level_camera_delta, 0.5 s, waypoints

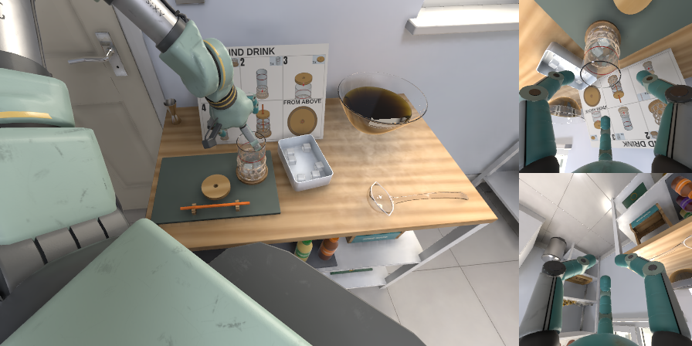R 528 433 75, 27 91 32, -36 -21 91, 34, tips 0 -25 146, 21 12 147, -22 12 147. L -39 434 473, 21 90 37, -98 22 3, 100, tips 0 58 147, 50 -29 147, -50 -29 147. Base. Head 35 52. Camera 633, 0 79 61, 100 0 0

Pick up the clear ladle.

R501501500500500500501t500499500i500500500m500500500 L501500500500500500500t500500500i500500500m500500500 B560401670 E500500
